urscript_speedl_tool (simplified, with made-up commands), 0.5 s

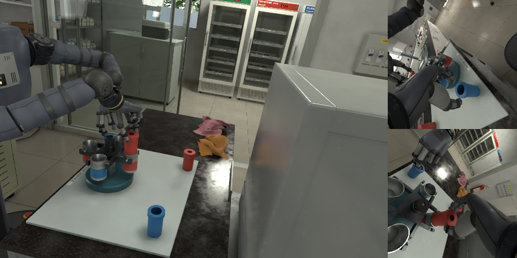R -161 388 782, 31 95 -3, 22 -4 97, 40, tips 15 19 125, 24 74 125, 7 75 125, -10 43 56, -22 42 51. L -289 474 974, 27 96 -10, 24 3 97, 53, tips 15 -13 125, 24 -80 126, 6 -81 125, -10 -40 66, -22 -40 59. Camera 599, 5 40 92, 99 -13 0

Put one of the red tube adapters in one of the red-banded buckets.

right: speedl(in_tool([0.029, -0.002, 0.088, 0.00, 0.00, 0.00]), a=5)
right: rq_move(188)
right: set_thumb([0.000, 0.000, 0.000])
right: set_index([0.000, 0.000, 0.000])
right: set_middle([0.000, 0.000, 0.000])
right: set_ring([0.000, 0.000, 0.000])
right: set_little([0.000, 0.000, 0.000])
left: speedl(in_tool([0.000, 0.000, 0.000, 0.00, 0.00, 0.00]), a=5)
left: rq_move(115)
left: set_thumb([0.000, 0.000, 0.000])
left: set_index([0.000, 0.000, 0.000])
left: set_middle([0.000, 0.000, 0.000])
left: set_ring([0.000, 0.000, 0.000])
left: set_little([0.000, 0.000, 0.000])
